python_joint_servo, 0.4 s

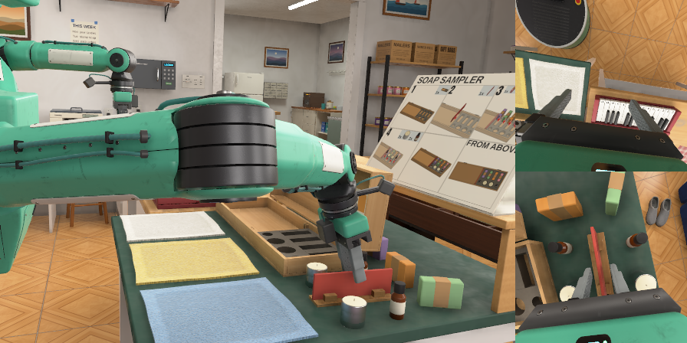R joints 103 41 -109 90 -95 69 -126, 708 -246 58, 30 -2 -95, -6 -100 0, 35. L joints 29 121 -14 125 123 -89 23, 339 468 239, 0 0 -100, 0 100 0, 110. Torso joints 456. Base. Camera 255 -931 379, 34 92 -17, 94 -34 5
right.servo_j([1.797, 0.711, -1.898, 1.573, -1.651, 1.204, -2.191])
right.gripper.move(0.035)
left.servo_j([0.506, 2.120, -0.238, 2.175, 2.145, -1.553, 0.394])
left.gripper.move(0.110)
torso.move(0.456)
base.move(0.000, 0.000, 0.000)

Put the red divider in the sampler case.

right.servo_j([1.782, 0.705, -1.901, 1.563, -1.661, 1.190, -2.192])
